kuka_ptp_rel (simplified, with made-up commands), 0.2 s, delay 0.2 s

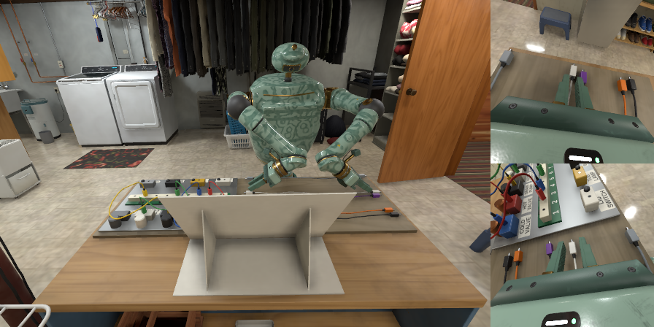R joints 115 9 -134 90 144 -130 40, 485 -237 50, -12 -81 -57, -99 16 -1, 27. L joints 107 8 -124 81 126 -135 24, 558 213 40, 12 81 -58, 99 -15 0, 13. Torso joints 229. Base. Camera 1282 -337 537, -90 9 -43, 11 99 -3

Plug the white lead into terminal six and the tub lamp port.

R: PTP_REL {A1 -0.05, A2 0.02, A3 0.01, A4 -0.07, A5 -0.04, A6 -0.01, A7 -0.06}
L: PTP_REL {A1 -0.68, A2 -0.26, A3 0.10, A4 -0.84, A5 -0.63, A6 0.24, A7 -0.40}
